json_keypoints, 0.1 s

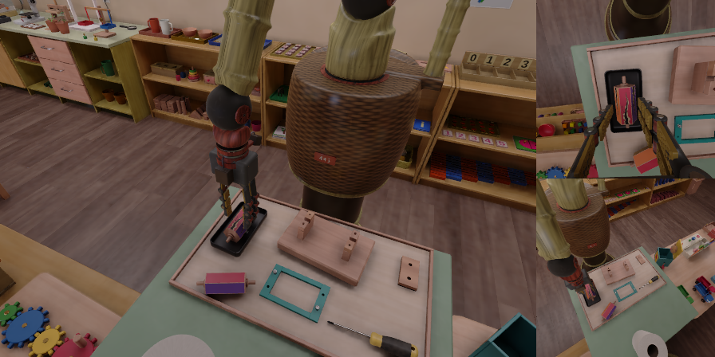R 452 -124 782, 1 0 -100, 1 100 0, 51. Camera 853 170 1312, -67 -36 -65, -47 88 0
{"arm": {"points": [451.5, -124.0, 901.6, 451.9, -159.5, 781.7, 452.6, -88.7, 781.6]}}

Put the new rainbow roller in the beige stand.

{"arm": {"points": [479.6, -112.5, 924.6, 471.5, -155.8, 804.7, 489.1, -69.7, 804.6]}}
